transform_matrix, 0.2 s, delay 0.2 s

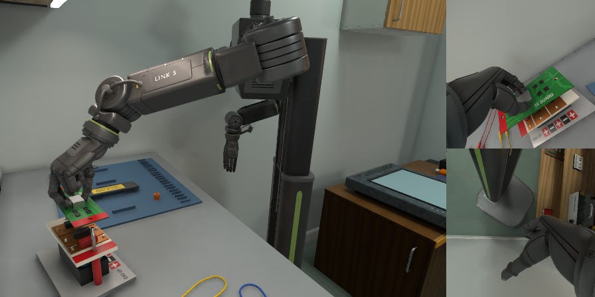R 87 -249 804, -5 -60 -80, 10 79 -60, 81, tips 13 -10 103, 18 89 104, 3 90 105, -11 90 102, -24 88 86. L 457 531 1016, 0 0 -100, -77 -64 0, 15, tips 13 -24 104, 20 -51 105, 6 -52 105, -9 -36 47, -18 -35 43. Base. Camera 220 1046 1285, -6 -95 -31, -100 5 3
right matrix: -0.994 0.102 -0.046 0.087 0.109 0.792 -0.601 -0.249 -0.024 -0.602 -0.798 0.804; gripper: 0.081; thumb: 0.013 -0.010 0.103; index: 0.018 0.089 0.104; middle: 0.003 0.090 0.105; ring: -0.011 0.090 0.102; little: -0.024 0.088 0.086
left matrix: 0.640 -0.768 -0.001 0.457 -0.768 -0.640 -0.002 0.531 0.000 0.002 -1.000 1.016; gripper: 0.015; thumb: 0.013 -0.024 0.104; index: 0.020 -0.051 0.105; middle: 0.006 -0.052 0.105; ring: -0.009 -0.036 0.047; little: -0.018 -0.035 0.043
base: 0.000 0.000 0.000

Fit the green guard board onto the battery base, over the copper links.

right matrix: -0.994 0.101 -0.048 0.087 0.109 0.793 -0.600 -0.249 -0.022 -0.601 -0.799 0.804
left matrix: 0.659 -0.752 -0.003 0.457 -0.752 -0.659 -0.001 0.533 -0.001 0.003 -1.000 1.009; gripper: 0.001; thumb: 0.014 -0.039 0.100; index: 0.019 -0.044 0.103; middle: 0.005 -0.046 0.103
